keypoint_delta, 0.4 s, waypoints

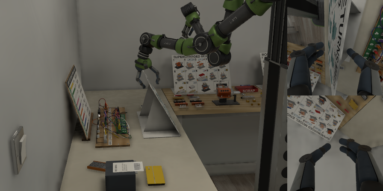R 285 266 2317, -13 83 54, -69 31 -65, 21, tips 0 -20 146, 12 18 146, -12 19 147. L 32 474 1871, 33 94 2, -94 33 -8, 59, tips 0 39 146, 12 -37 147, -12 -37 147. Base. Camera 709, 0 28 96, 100 1 0

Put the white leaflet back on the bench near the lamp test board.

R500500500503498503497501497t500500500i500500500m500501500 L497491500493502500505498501t500503500i500496500m500497500 B500500500
